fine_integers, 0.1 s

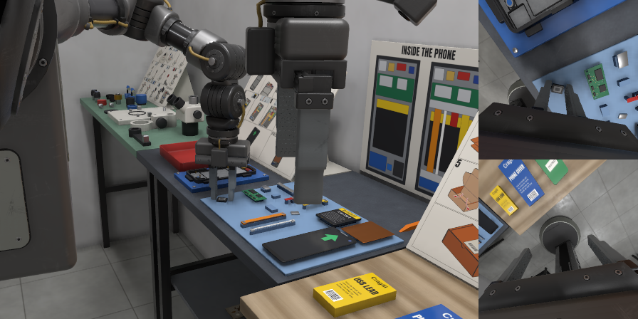R 318 -161 1061, 0 0 -100, -31 -95 0, 110. L 442 409 800, 0 0 -100, 86 -51 0, 27. Base. Camera 135 -508 1188, 34 89 -30, 94 -35 1
31843,-16093,106127,30991,-4965,-45,11000,44233,40904,80015,-27267,-15514,13,2718,0,0,0

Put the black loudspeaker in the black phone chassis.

31827,-16098,106129,30991,-4965,-44,11000,44246,40921,79988,-27264,-15523,-1,2018,19,2,-1
